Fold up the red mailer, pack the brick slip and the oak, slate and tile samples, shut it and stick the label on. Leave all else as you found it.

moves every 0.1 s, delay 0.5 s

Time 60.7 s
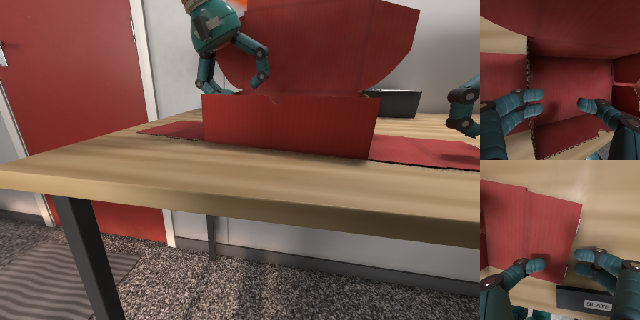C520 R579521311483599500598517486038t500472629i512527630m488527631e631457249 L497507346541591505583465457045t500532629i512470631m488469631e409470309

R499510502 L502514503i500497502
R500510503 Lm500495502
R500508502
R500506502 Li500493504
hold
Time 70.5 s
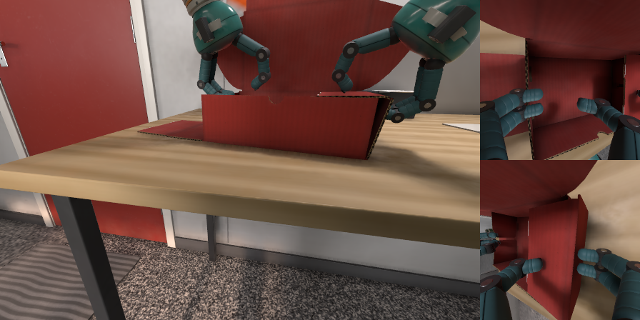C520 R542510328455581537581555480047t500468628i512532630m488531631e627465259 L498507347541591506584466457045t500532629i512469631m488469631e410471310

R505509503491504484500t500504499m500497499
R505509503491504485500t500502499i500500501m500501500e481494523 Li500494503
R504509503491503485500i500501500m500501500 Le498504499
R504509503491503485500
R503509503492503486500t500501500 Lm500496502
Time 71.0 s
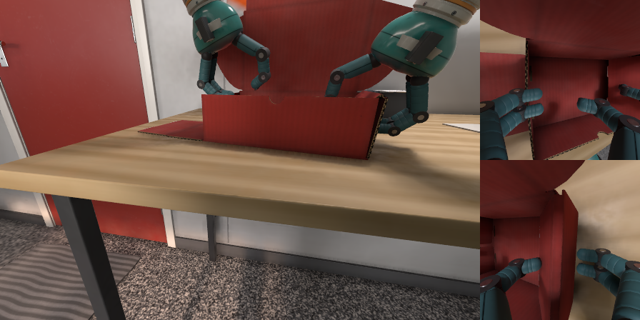C520 R543517330472591532589537473047t500466630i512531630m488530631e622467267 L498507347540591506584466458045t500532629i512468631m488470630e410470310

R502507502495502491500 Li500495503
Rt500502500
hold
hold
hold
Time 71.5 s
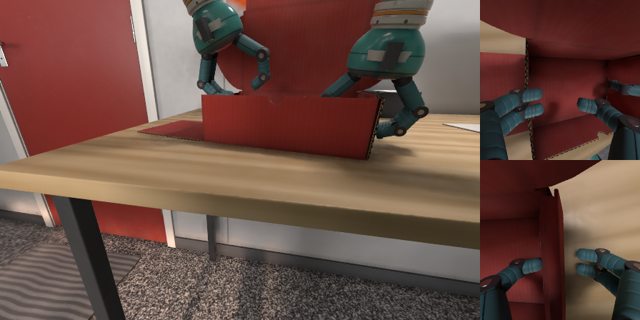C520 R546522330501599517593506464046t500468629i512530631m488530630e611466280 L498507347540591506584466458045t500532629i512469631m488470630e410470310

R503502501t500502500i500496500m500496500 Li500495502
R505504500i500495500m500495500 Lm500495503
R504503501i500495500m500495500
Rt500501500i500495500m500495500
Ri500495500m500495500
Ri500495500m500495500
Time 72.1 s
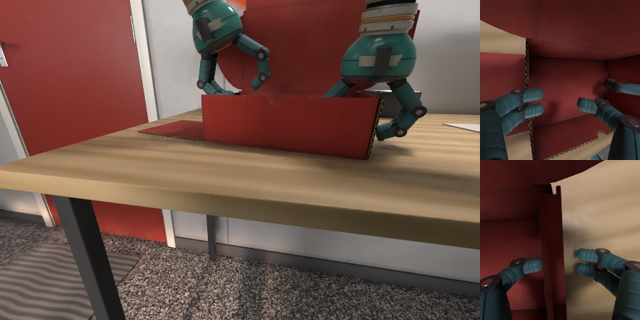C520 R546523330506599514593500462045t500468630i512530630m488530630e607466283 L498507347540591506584466458045t500532629i512469631m488470630e410470310

Ri500495500m500495500
Ri500495500m500495500
Ri500495500m500495500 Lm500494503
R501502501t500497501i500495500m500495500 Li500495502m500494504
Ri500495500m500495500
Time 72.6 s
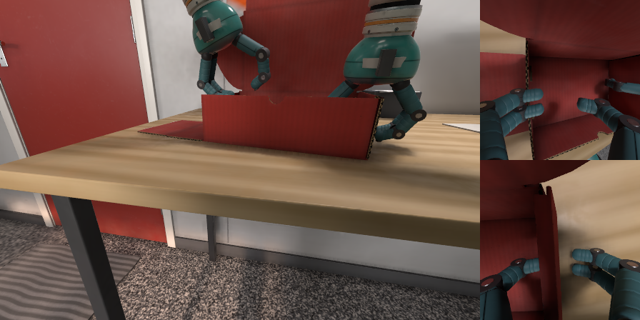C520 R548524330506599514593500463037t500469630i512523630m488523630e608466282 L498507347540591506584466458045t500532629i512470631m488471630e410470310

Ri500495500m500495500 Lm500493504
Ri500495500m500495500
Rt500500501i500495500m500495500
Ri500495500m500495500
Ri500495500m500495500
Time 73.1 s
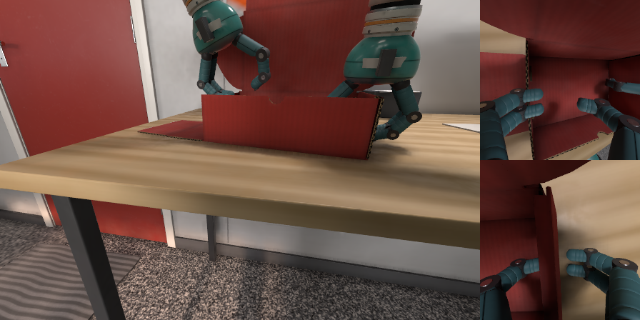C520 R548524330506599515593500462031t500468630i512516630m488516630e608466282 L498507347540591506584466458045t500532629i512469631m488470630e410470310

Ri500498500m500498500 Lm500492503
Rt500506499i500498498m500498498 Li500496501
Rt500514496i500493495m500493495
Rt500521491i500488491m500488491
Rt500519491i500489492m500488492
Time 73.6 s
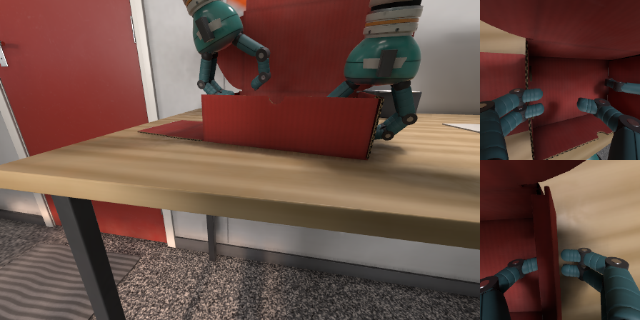C520 R548524330506599514593500462027t500465631i512509631m488509630e608466282 L498507347540591506584466458045t500532629i512469631m488471631e410470310

Rt500518490i500483493m500483493
Rt500514493i500484494m500484494
Rt500515492m500484492
Rt500516490i500484490m500484490 Li500496503
hold
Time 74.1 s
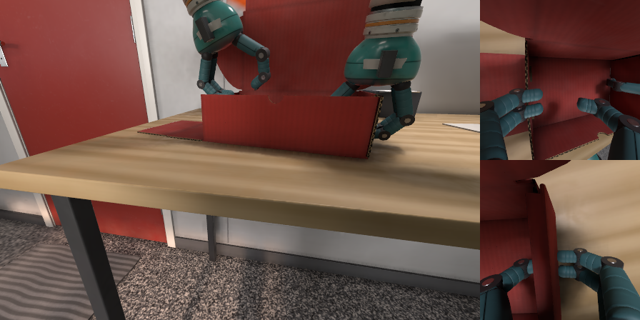C520 R548524330506599514593499462010t500476629i512503627m488503627e608466282 L498507347540591506584466458045t500532629i512469630m488469631e410469310

L500511500t500494500i500502502m500501502
L501498500t500487500i500511500m500511500
L504484496498500497500i500511500m500512500
L517478485499501493500t500499499i500502499m500502498
L529482473499503489500t500495497i500505497m500505497
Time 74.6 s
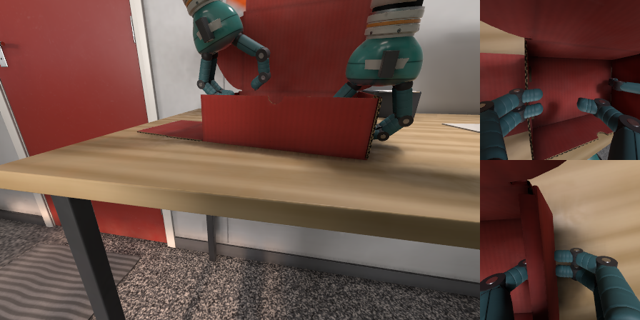C520 R549524330507599514593499462004t500478629i512499629m488500629e609466282 L498507347540591506584466458045t500532629i512469630m488469631e410470310

L536490467499504488500t500503500i500503500m500504500
L537495467500504488500t500500501m500504501
L538496466500504488500t500500501i500501500m500501500
L538497466499503488500t500490496i500507497m500507497
L538497467500503488500t500498500i500502500m500502500
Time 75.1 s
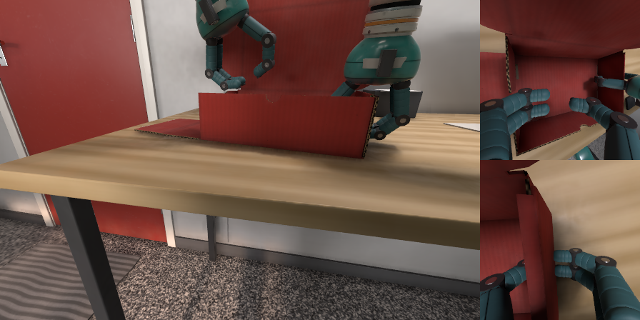C521 R548524330507599514593499462004t500478630i512498629m488498630e608466282 L503500342546589504581460457027t500522629i512478630m488477630e411468310

L536498469500503490500t500495498i500505499m500505499
L535500474500502493500t500503502i500497502m500497502
L535502480500501496500
L530503486t500503502e525501504
Ri500485488m500485488 L523503490e521498503
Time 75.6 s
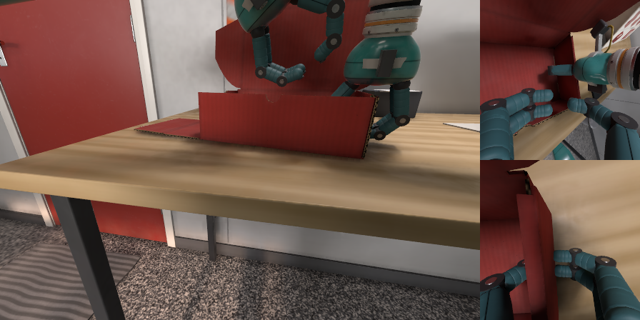C521 R548524330506599514593499462004t500478630i512498629m488498630e608466282 L525497323565576500567443453015t500516627i512484629m488484629e416474311

L513502494
hold
hold
hold
hold
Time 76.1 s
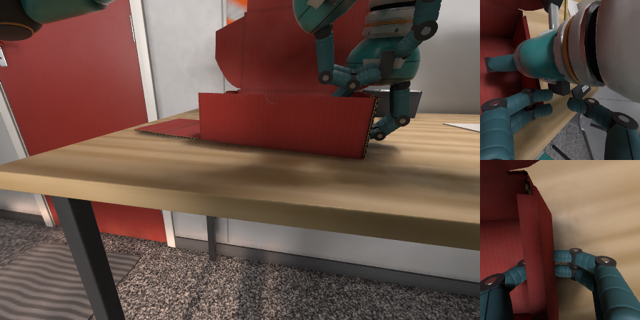C521 R548524330507599514593499462004t500478630i512498629m488498630e608466282 L543498312571570498560437451019t500519629i512482630m488482631e428478313

hold
hold
hold
Rt500514493i500488490m500488491 L498502500
R500501500t500512494i500489491m500490492 L497504501
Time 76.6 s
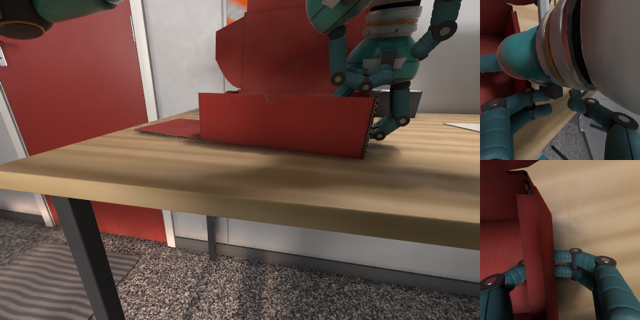C521 R548524330506599514593499462004t500477630i512498629m488498629e608466282 L545498311571570498560437451020t500519629i512482630m488482631e432477314

Rt500510495i500491492m500491493 L498506501
Rt500509496i500491493 L499508501
Rt500508497i500492494m500492494 L498509501
Rt500507497 L497510501
Ri500493494m500493495 L496513501
Rt500507498 L495514501m500493504
Rt500506498i500493495m500494495 L497512500m500490506
Lm500488508
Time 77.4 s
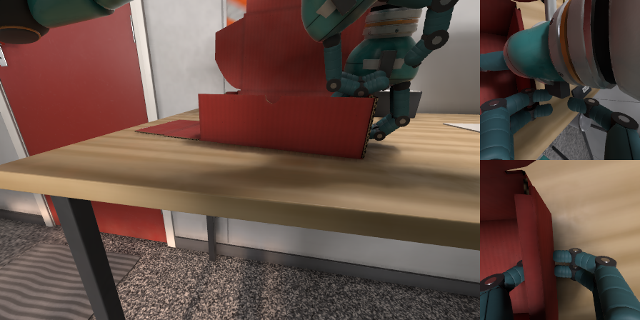C521 R548524330506599514593499462004t500477630i512498629m488498629e608466281 L544500311571570498560437451019t500519629i512482630m488484630e430479314

Ri500494495 Lm500485509
Lm500484510
Rm500494496 Lm500482510
L500508500m500480510
Lm500479511
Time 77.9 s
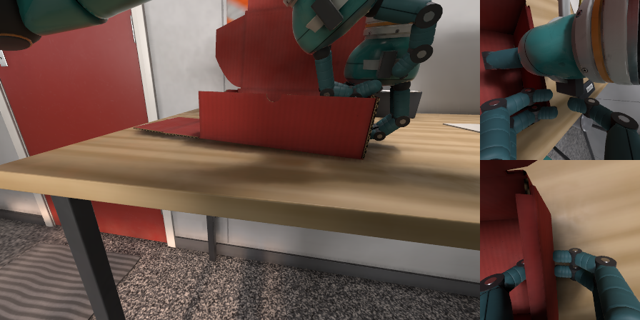C521 R548524330506599514593500462005t500476630i512498629m488498629e609466281 L542503312571570499560438450016t500519629i512482630m488490625e428480313

L500509500m500477511
L500512501m500476511
L499514501m500475511
L498515501m500473511
Lm500472511
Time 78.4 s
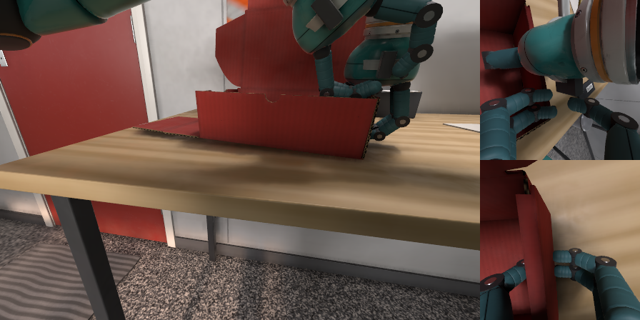C521 R548524330506599514593500462005t500476630i512498629m488498629e609466281 L542503312571570499560437450016t500519630i512482630m488489626e428480313

Lm500470512
Lm500469512
Lm500467512
Lm500466512
hold
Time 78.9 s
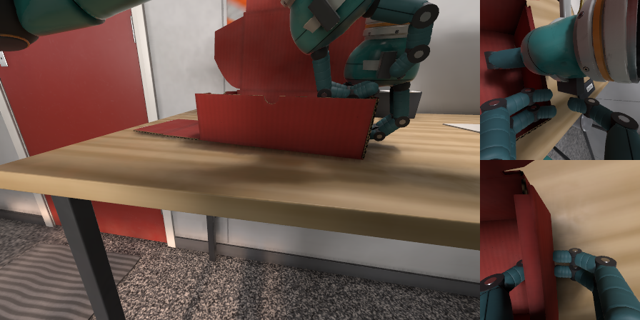C520 R548524330506599514593500462005t500476630i512498629m488498629e609466282 L541503313572570499560437450017t500519629i512482630m488488627e427481313

L501514500t500503500i500497500m500461510
L501509499t500509500i500491500m500453507
L502503498m500451506
L502494497m500452504
L498487496
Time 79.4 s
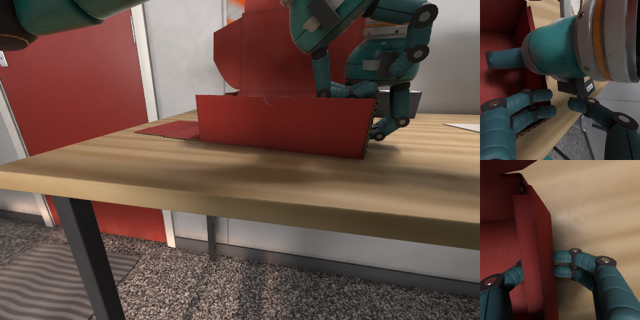C520 R548524330506599514593500462005t500476630i512498628m488498629e608466282 L541503313572570499560437450017t500519630i512482630m488488627e427481313

L488484490500499500500
L477480487501500501500m500515498
L465490504502500507500m500524496
L456500524503499512500m500524496
L452505534503499514500
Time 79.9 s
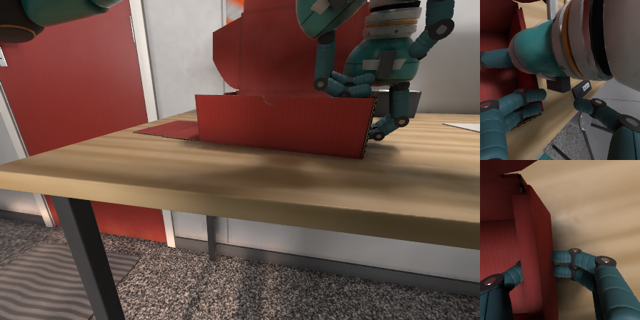C521 R548524330506599514593500463005t500476630i512497628m488498629e608466282 L542499311570571498561438451046t500527629i512474631m488454634e429478314

L451506535503499514500m500506499
L452506534503500514500e476485492
L452506535504500515500
L453507535504499515500m500501500
L453507534503499514500
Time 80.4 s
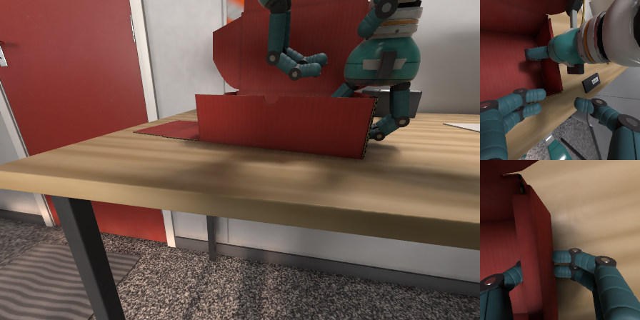C521 R548524330506599514593500463005t500476630i512497628m488498629e608466281 L524494314561579502569448450040t500528629i512473631m488469631e419472312

L451506534503500512500
L450505534503501510500
L450504532502503508500
L450504531502504506500
L450505531501504506500
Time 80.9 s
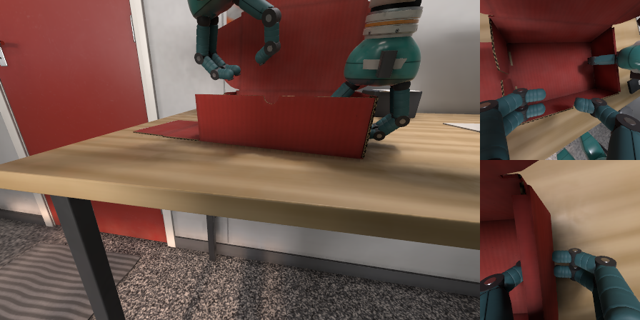C521 R548524330506599514593500463005t500476630i512497628m488498629e608466281 L497498333539592508580471448038t500528630i512473631m488472631e407464308

L450509531499504506500
L459525526493503507500
L470540519487502508500
L483541511487501507500
L491532505490500506500
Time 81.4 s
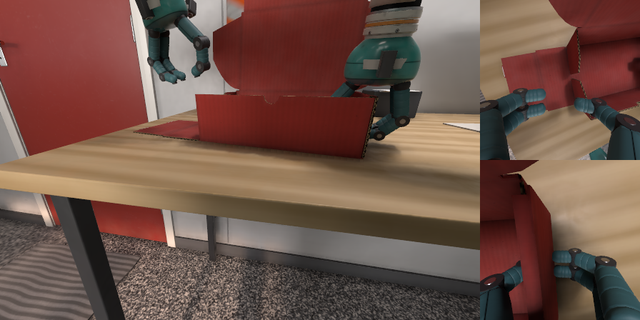C521 R548524330506599514593500463005t500476630i512497628m488498629e608466281 L469500351525596510581485443038t500528630i512473631m488473631e397463303

L497517501495500503500
L500506500
L500501500500500501500
hold
L501500500500500500500
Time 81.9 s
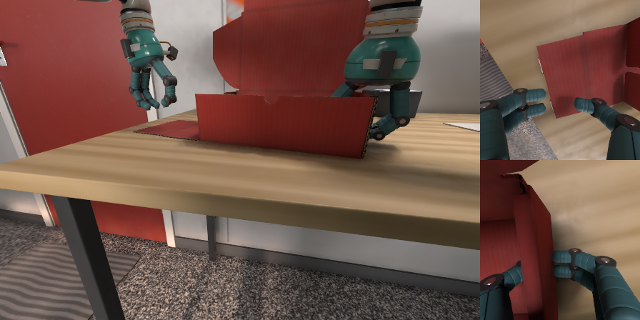C521 R548524330506599514593500462005t500476630i512497628m488498629e608466281 L451516361514599491580484442038t500528630i512473631m488473631e400467305

R500501500 L500500500
R500504500 L500504500
R500507500 L499509499500499500500
R500510500 L499512499
R500512500i500495498m500495497 L499512500
